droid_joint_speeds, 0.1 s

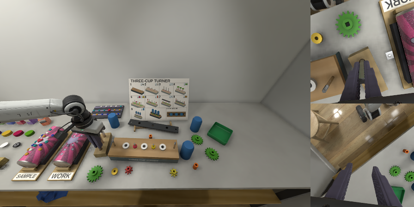R joints 139 84 -100 129 -60 116 -91, 267 -350 328, 0 0 -100, 61 79 0, 45. L joints 104 70 -121 114 -93 72 -138, 390 348 78, 0 0 -100, 2 100 0, 9. Torso joints 387. Base. Head 10 38. Camera 155 14 569, 78 13 -61, 17 -99 0

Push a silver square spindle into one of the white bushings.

[0.00, 0.00, 0.00, 0.00, 0.00, 0.00, 0.00, 0.65, 0.14, 0.06, 0.11, 0.06, 0.11, 0.21, -0.03, 1.00, 0.000, 0.000, 0.000, 0.00, 0.00, 0.00]
